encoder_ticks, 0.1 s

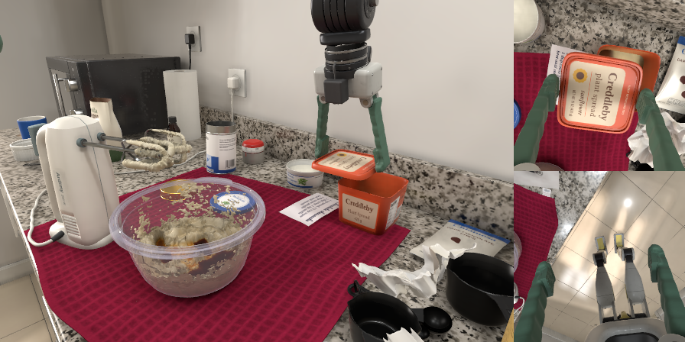R joints 164 -4 -106 97 -62 46 -165, 431 46 332, 0 0 -100, 0 -100 0, 124. L joints -35 140 28 72 -53 21 -7, 666 586 131, 16 16 -97, 78 -62 3, 104. Torso joints 487. Camera 541 8 327, -7 93 -37, 100 7 -1
3913,2004,837,3147,1337,2572,170,124,1651,3641,2369,2867,1446,2291,1966,104,487

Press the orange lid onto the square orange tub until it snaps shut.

3913,2004,837,3147,1337,2573,171,124,1603,3679,2380,2803,1472,2295,1982,94,487
